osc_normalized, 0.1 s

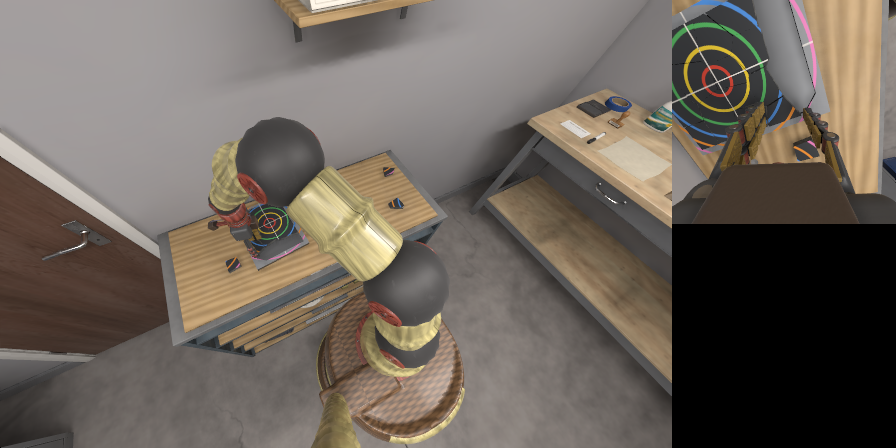R 523 254 58, -1 -1 -100, -97 23 1, 62. Base. Camera 39 165 869, 46 -23 -86, -44 -90 0

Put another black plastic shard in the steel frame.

[-0.034, 0.118, 0.019, 0.000, 0.001, 0.069, 0.05, 0.000, 0.000, 0.000]
